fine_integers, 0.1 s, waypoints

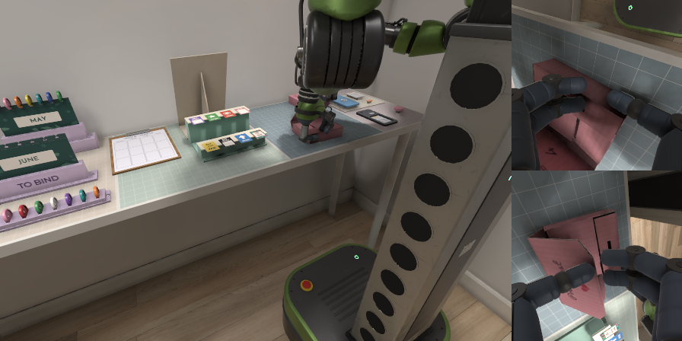R 345 -36 896, -41 8 -91, -89 17 42, 7, tips 0 -11 123, 12 12 127, -12 13 127. L 276 34 827, 5 -51 -86, -5 86 -51, 20, tips 0 19 130, 12 -18 130, -12 -18 130. Base. Camera -304 576 1199, 74 -39 -55, -48 -88 -3
34486,-3634,89566,17996,-21795,-4795,655,0,-1103,12294,1151,1230,12687,-1151,1294,12663,27613,3432,82678,-1000,30002,-8219,2007,0,1923,12962,1152,-1779,13032,-1151,-1810,13048,0,0,0

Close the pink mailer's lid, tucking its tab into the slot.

30252,-3368,87746,17567,-21241,-5613,2291,0,-2303,13194,1152,1809,13034,-1152,1775,13009,27531,3477,81981,-1068,30116,-8100,1933,0,1901,12952,1152,-1839,13024,-1152,-1510,13357,5,12,0
